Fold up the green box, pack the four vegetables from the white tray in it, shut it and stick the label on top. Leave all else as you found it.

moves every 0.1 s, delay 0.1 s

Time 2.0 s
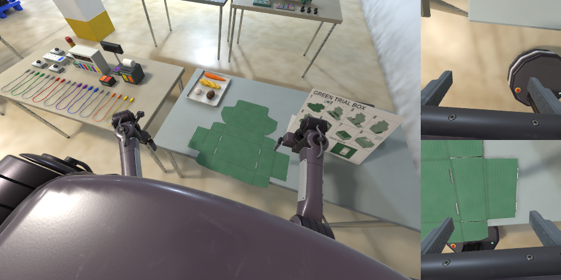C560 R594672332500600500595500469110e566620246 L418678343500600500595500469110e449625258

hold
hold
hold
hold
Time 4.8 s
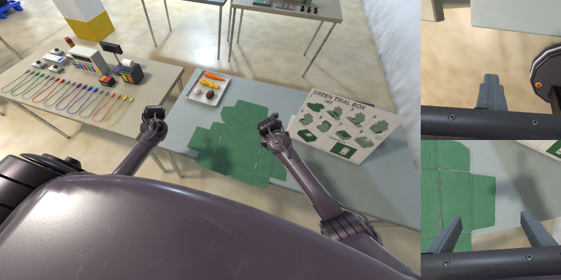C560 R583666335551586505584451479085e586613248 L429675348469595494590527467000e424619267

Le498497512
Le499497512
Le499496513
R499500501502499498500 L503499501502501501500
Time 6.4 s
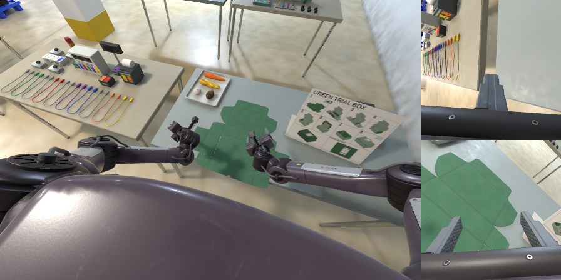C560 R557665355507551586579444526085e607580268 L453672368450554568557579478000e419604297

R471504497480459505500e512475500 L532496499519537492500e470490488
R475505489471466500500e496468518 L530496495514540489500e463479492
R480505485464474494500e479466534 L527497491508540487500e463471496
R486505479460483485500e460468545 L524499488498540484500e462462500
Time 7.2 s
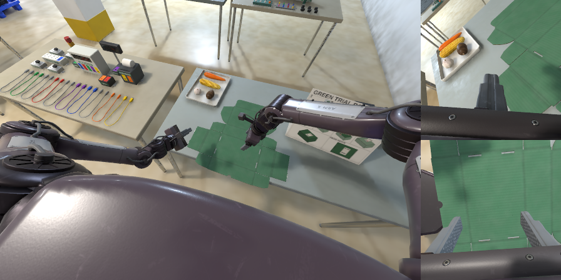C560 R544668345483598510536497593085e593556286 L476669363556547568546551427000e395581293

R502499495 L509488480455509493500
L504483478454503500500
L498479477454498506500
L493474475457495512500
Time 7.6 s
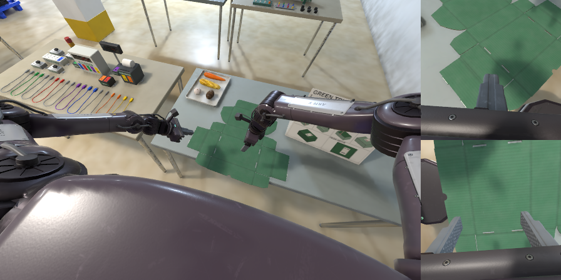C560 R544668344487599505535500594085e588555289 L479665356567569527540497408000e390568296

L489472476462494516500e515491523
L490476480473496515500
L494483487484497511500
L498491492492499506500
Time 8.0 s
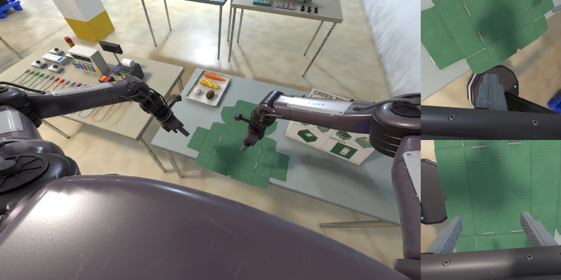C560 R544668344487599505535500594085e588556288 L475655346552585490552459425000e393564302

hold
hold
hold
hold
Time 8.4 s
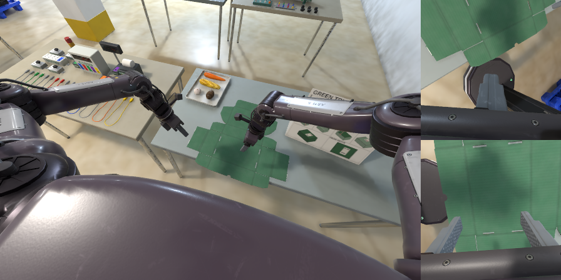C560 R544668344487599505535500594085e587556288 L474653345548586484555457428000e395564304

hold
R501499497 L502499497
hold
hold
hold
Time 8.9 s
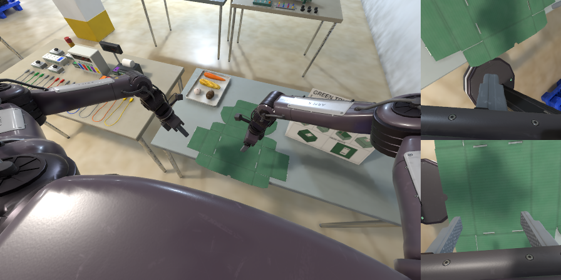C560 R544668343487599505535500594085e588556288 L475653344548586484555457428000e395564304

hold
R501503499e497505501 L500503499e502505502
R501510498e497512501 L501510499e502511503
R501517498e497519501 L501516498e502518502
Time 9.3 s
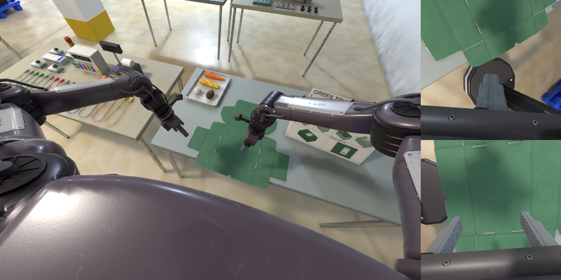C560 R544668344487599505535500594085e588555289 L475653345548586484555457428000e395563304

R500521499e497523501 L501521498e503522502
R500524499e496526501 L500525499e504524503
R501523498e496524501 L501522499e503522503
R501519498e497521501 L501519498e502520502
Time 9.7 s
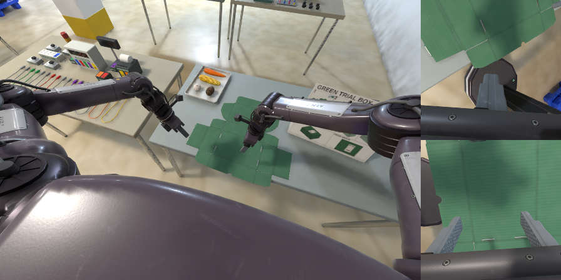C560 R544670344487599505535500594085e587557289 L475655345548586484555457428000e395564304

R500518498e497520501 L500518498e502520502
R500518498e497521501 L500518498e502521502
R500518498e498521501 L500518499e502521502
R501519499e498522501 L500519499e502522502
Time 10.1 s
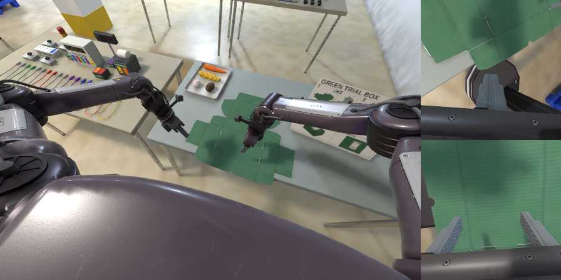C560 R544670344487599505535500594085e587556289 L475655345548586484555457428000e395563304

R501520499e498523501 L501520499e502522502
R501520499e498523501 L501520498e502523502
R501519498e498522501 L501518498e502522502
R501515498e499518501 L500514499e501519501
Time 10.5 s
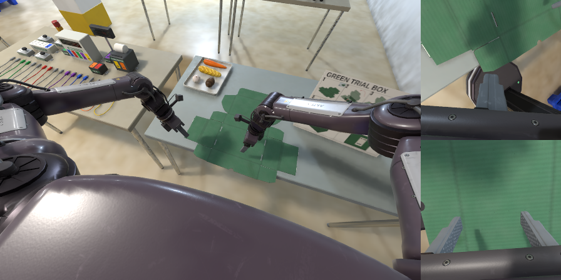C560 R544669344487599505535500594085e587556289 L475654345548586484555457428000e395564304

R500508498e499512501 L500508499e501512501
Le502506502
hold
hold
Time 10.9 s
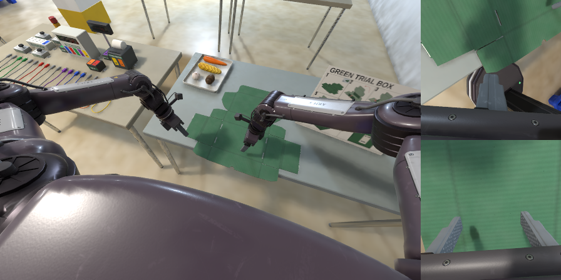C560 R544668343487599505535500594085e588555288 L475652345548586484555457428000e395563304

R501500499
hold
R500502499 L502500501499498497500
R500506499 L504501504498494491500
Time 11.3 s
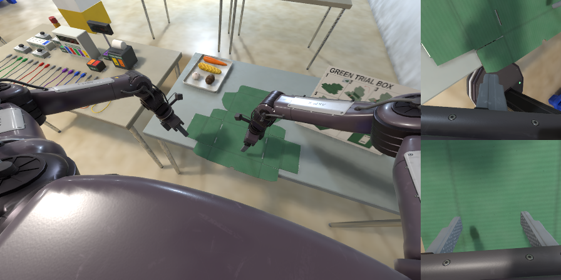C560 R544668344487599505535500594085e588555289 L475653345548586484555457428000e395564304

R501511500 L507502512498490482500
R500517501 L510502522497487470500
R500518501500501500500 L510501530498489462500
R500515500 L508501533502497461500
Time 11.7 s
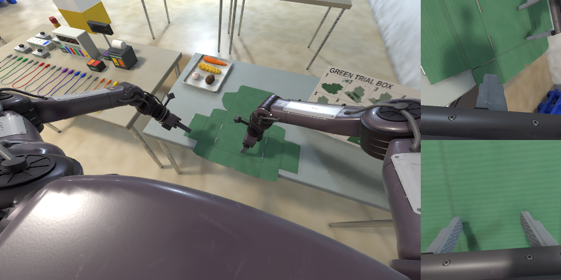C560 R544674345487599505535500594085e586559289 L478654353576564490546436439000e393567301

R501511500500500500500 L508502531509507467500
R501507499 L511505527518517480500
R501507497 L514507526526523495500
R499507492 L513508527531525510500
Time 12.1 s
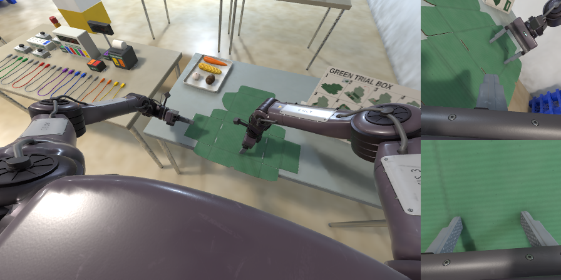C560 R544677345487599505536500593085e584562290 L482656366593531483507437423000e408579310

R497507483500499501500 L509509526534524520500
R493507469499498500500 L503510523535521525500
R489507458500497500500e512499495 L499509518532517525500
R488507454500497500500 L497505512523512519500e513472511
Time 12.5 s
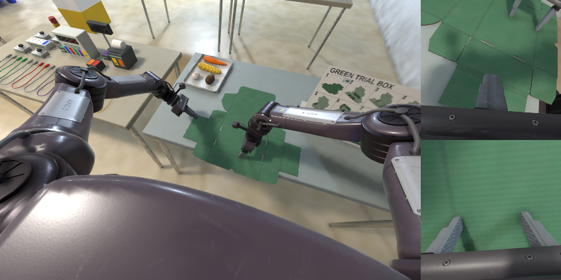C560 R541677337487599505534500594085e587561287 L485661376571567478488481403000e423568322

R490507459499498500500 L499505506514507512500
R494507471 L503509502506502506500
R497507481499499500500e506509495 L508515498501500502500
R499507488 L514522495
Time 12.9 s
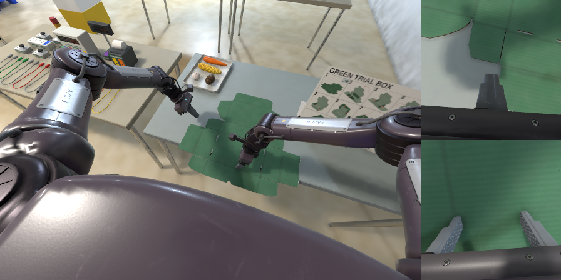C560 R538677325486599505532500595084e592560286 L485664380557581486480497402000e426560326

L516525493
L513520493
L508512495
hold
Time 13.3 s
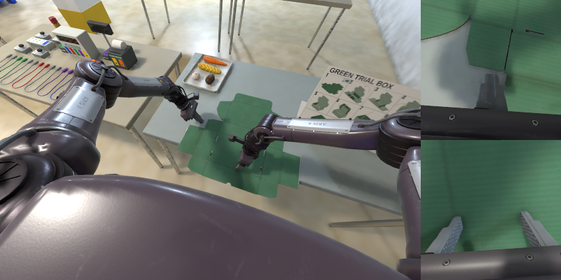C560 R537677324486599505532500595084e593561285 L491674378557581485480496402000e432567326

L501500498
hold
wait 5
R500504493
R501501494
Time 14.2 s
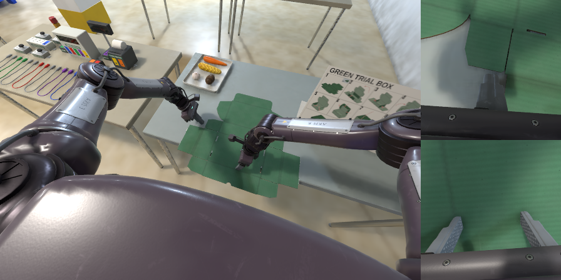C560 R537677324486599505532500595084e593561285 L491675378557581486481496402000e433568326

R502498500
R503496505500501500500
R502499507
R502503505
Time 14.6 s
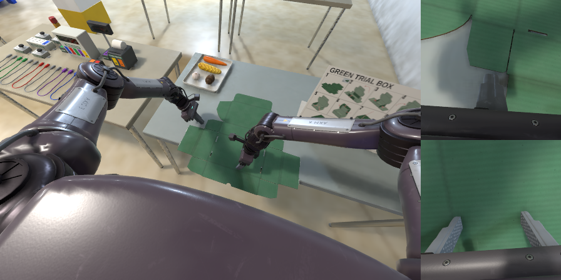C560 R538676325487599504532500595085e593560285 L491675378557581486481496402000e432568326

R501505502
R501505500 L500499498
hold
hold
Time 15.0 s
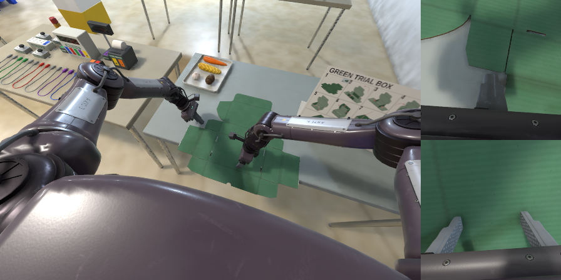C560 R538677327487599505533500595084e593561286 L491674378557581486481497402000e432568327

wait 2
R500505498
R499505496
R498504493501499500500
R497504490503499499500
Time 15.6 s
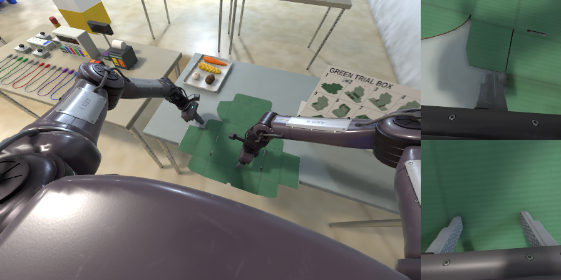C560 R538677326487599505532500595084e592561286 L491675378557581486481496402000e433568326

R498504490508499497500
R500504493513499496500 L500498498
R500504494516500495500
R500504494517500494500e506512494
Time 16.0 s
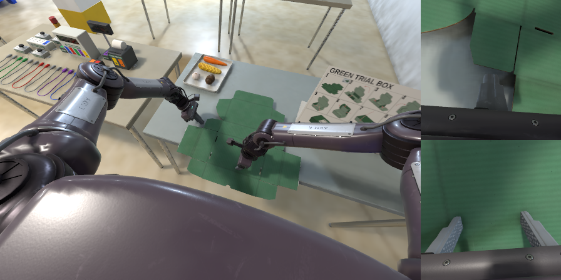C560 R537676325492598519531484594085e595561284 L491675378557581486481496402000e432568326

R501505496517500494500e505515494 L504499498
R501504498516500495500 L508500496
R502504498512500496500 L515500495
R502504498507500498500e501510496 L519499494
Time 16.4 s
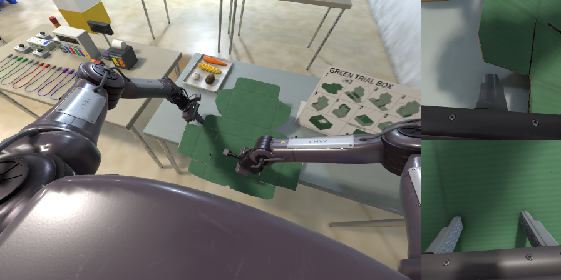C560 R537676324499590543529459587085e597564283 L493674377557581486480496402000e433568327

R502505499500500500500e505510494 L518497494
R502506499494500502500e504508495 L514495495501499500500
R502507500487500504500 L509493496501498500500
R502508500481500506500 L506491497501498500500
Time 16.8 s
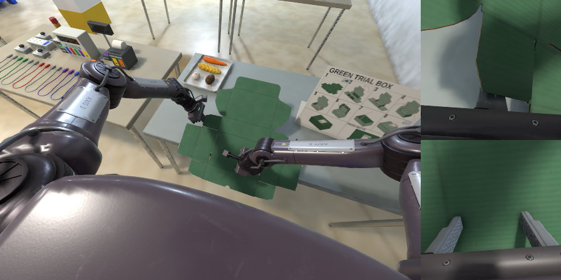C560 R537676324499592540529462588085e598567281 L500673375558581487482497402000e434568327

R502509500479500508500 L506489498501497500500
R502509500480500508500 L508486497501496501500
R502509499485500505500 L512483495501496503500
R502508499491500503500 L517482494502495504500
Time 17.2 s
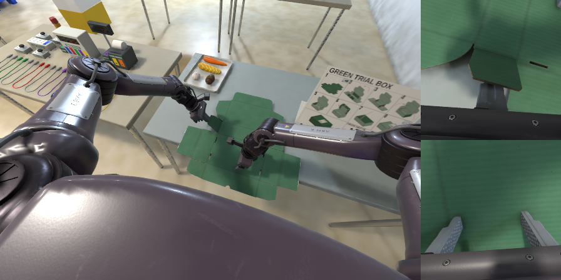C560 R537677324488599510531494595085e597567282 L503668374557582491487498401000e431564327

R502508498496500502500 L522484492502494506500
L525488491502494508500e513489505
L528495490502495508500e522493507
L528501490501495508500e527497506
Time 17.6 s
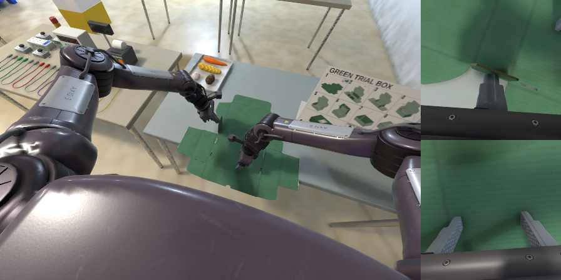C560 R537677325486599504531500595084e596567283 L513662371549587498495501400000e432559328

L527508491501495509500
L525513491501495509500
L521518492500495508500
L516519494500495507500
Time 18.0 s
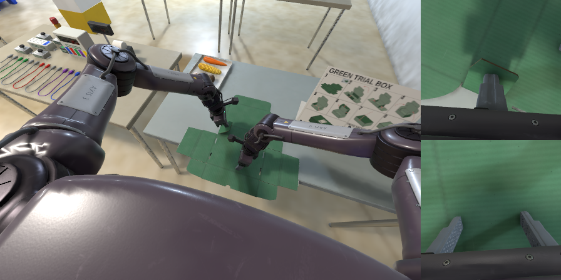C560 R537677325486599504531500595084e595567283 L524667367538593503503502400000e444559330

L510518496500496506500
L506515497500497505500
L503511498500497503500
L502506499
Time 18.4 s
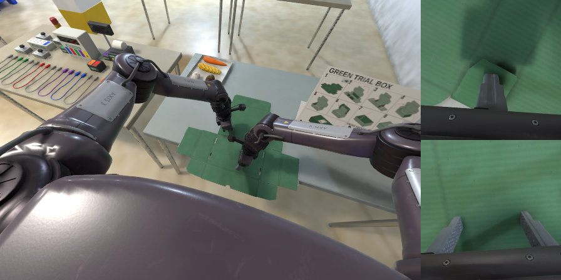C560 R537677325486599505531500595084e595567283 L528675366529596505508502400000e455564330

L501504499
L501503499
L499496500500502498500
R501507498 L495487501500503496500
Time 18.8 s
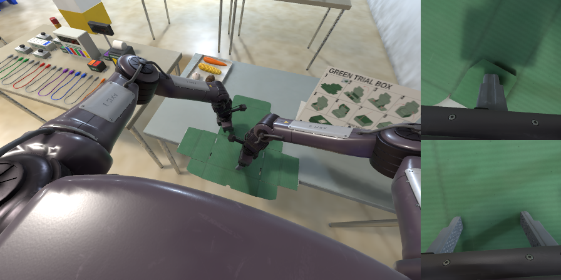C560 R537677325486599505531500595084e595567283 L528675366529596505509502400000e456565330

R501503498 L487472504500505492500
R502499499500500500460 L479462506500507489500e457478502
R504493506500501499460 L472460503500506488500e450478497
R504489514500501500460 L469464495500502489500e448483492
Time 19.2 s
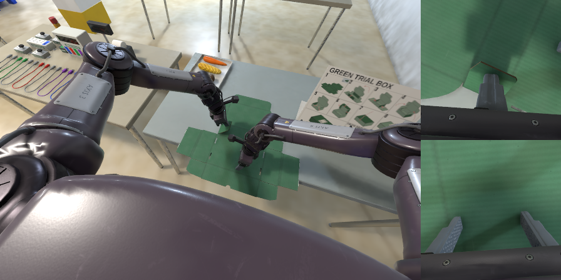C560 R537676324487599504531500595085e596567282 L521662367541591502501502400000e442558330

R506491523500500500460 L469471479500495491500
R509498528500500500500 L471478463501489493500
R507503524 L477487453502486494500
R504507515 L482496448501486495500e458504475
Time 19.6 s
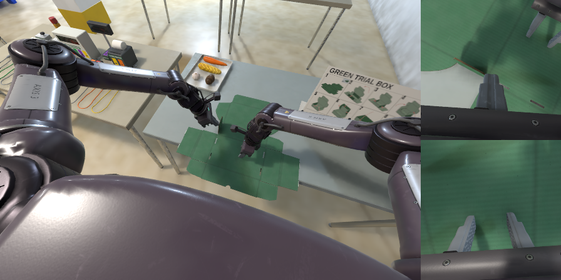C560 R540674335487599504532500595045e593565284 L508650357552585509512503401000e417553322

R503509507 L487508445501486495500e469509478
R502509501 L492516444501487495500e478514482
R501508499e493502503 L493520444501488496500e485518485
R501508498e493503502 L493520446501488496500e487525484
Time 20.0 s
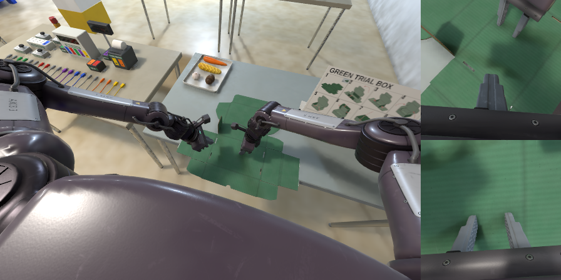C560 R541677339486599505532500595040e589567286 L503654333555581522533503406000e401556312

R501509498 L493522447501488495500
L493522447502487495500
L493521447502487495500
L493520448501488496500
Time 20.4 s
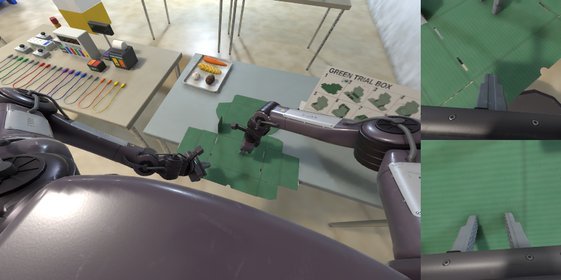C560 R541677340487599504532500595040e589567287 L500664310555576534550502414000e398568306

L495520453501488496500e516549486
L497522459502489496500e514553474
L504524477502492497500e510543472
L513526497501495498500e511529483
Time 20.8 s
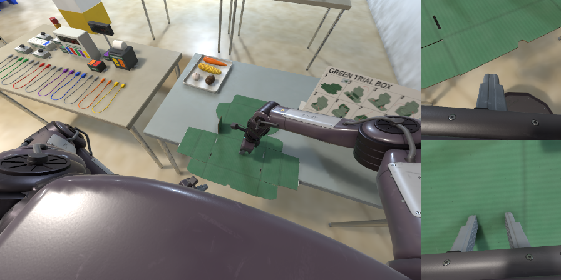C560 R541677340487599504532500595040e588567288 L498674290553573544564500423000e403589299

L519528512
L521527518
L517521516
L511514510
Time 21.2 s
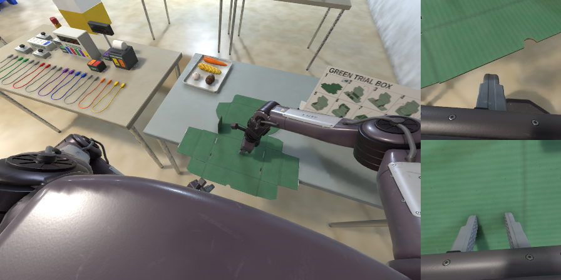C560 R541677340487599504532500595040e588567288 L504684295552572546566500425000e409599296

L506506505
hold
L500500500
hold
hold
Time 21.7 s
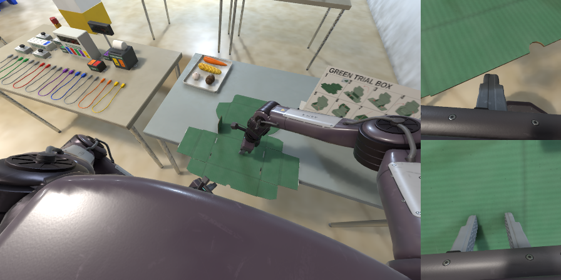C560 R541677340487599504532500595040e588567288 L507688298552572546566500425000e412600296

hold
hold
L501501501
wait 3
L501498502
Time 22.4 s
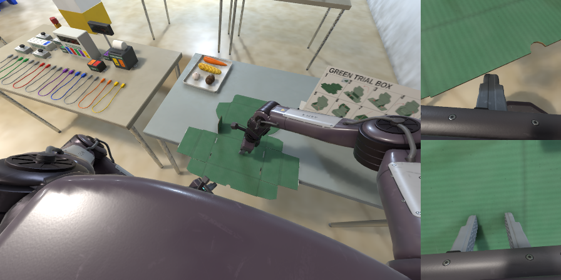C560 R541677340487599504532500595040e588567288 L507689298552572546566500425000e412600297

L502496505
L503490508
L503483509
L503476507500500501500
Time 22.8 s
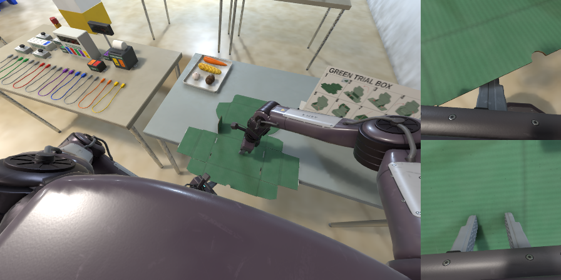C560 R541677340487599504532500595040e588567288 L508686300552572546566500425000e411599297

L503469507499500502500e492485509
L504467507497500503500e491482510
L505468508496500504500e491481509
L506472511495500505500
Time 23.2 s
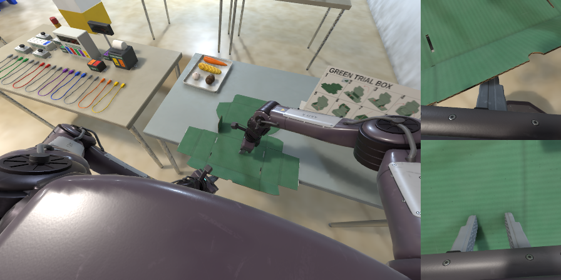C560 R541677340487599505532500595040e588567288 L509673303549575543566500425000e407593300

L508475516495500506500
L509480521495500506500
L510484523495501506500
L511489527496500505500
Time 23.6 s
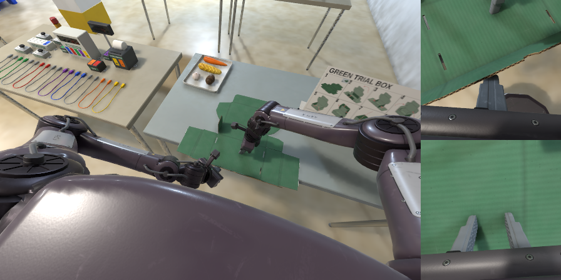C560 R541677340487599504532500595040e589567287 L511665309543582538566500425000e405587303

L512495531496500505500
L512502530497500504500
L511507528498499503500e520504512
L509511522498499503500
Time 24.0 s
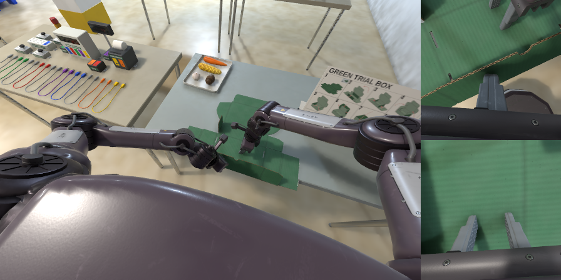C560 R541677340487599505533500595040e588567287 L515664321536588531566500425000e411590307

L507511518499500502500
L505510513499500501500
L504509511499500501500
R500509495 L503510508
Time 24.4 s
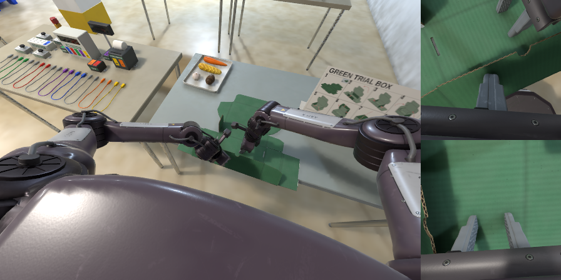C560 R541677341487599505533499595039e589567288 L517668328534590529566499425000e417591310

L503509506500499501500
hold
hold
hold
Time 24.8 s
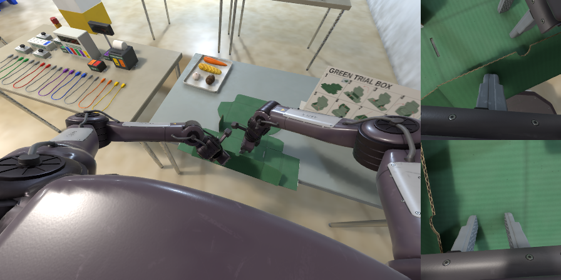C560 R542677341487599505532499595039e588567288 L518669329533590529566500425000e418591310

L502506504
hold
hold
hold
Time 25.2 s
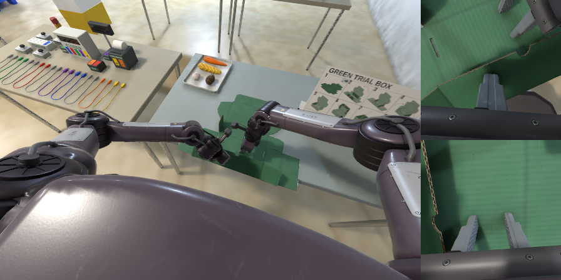C560 R541677341487599505532499595039e588567288 L518670329533590529566500425000e419592310

hold
hold
hold
hold
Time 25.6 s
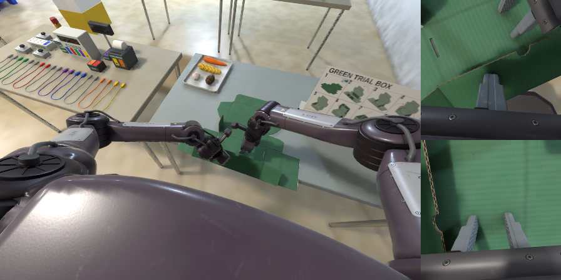C560 R541677341487599505532499595039e588567288 L518670329533590529566500425000e419592310

hold
hold
hold
hold
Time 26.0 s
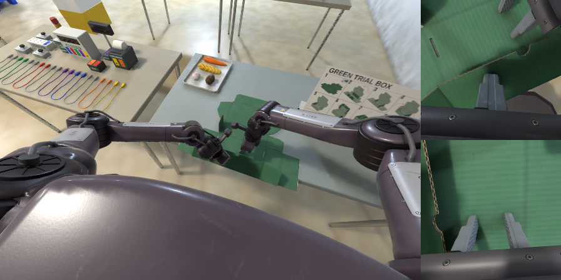C560 R541677341487599505532499595039e588567288 L518670329533590529566500425000e419592310

hold
hold
hold
L502505503
